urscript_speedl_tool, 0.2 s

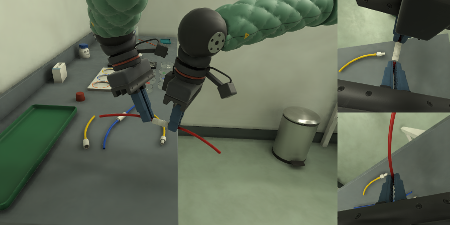R 26 298 485, -18 98 8, -38 0 -92, 5. L -38 294 512, 36 92 -15, -39 0 -92, 5. Camera 391, 2 48 87, 100 -4 0

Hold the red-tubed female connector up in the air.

speedl(in_tool([0.001, 0.000, -0.002, 0.00, 0.00, 0.00]), a=5) # right
rq_move(254) # right
speedl(in_tool([-0.003, -0.002, 0.000, 0.00, 0.03, 0.01]), a=5) # left
rq_move(255) # left
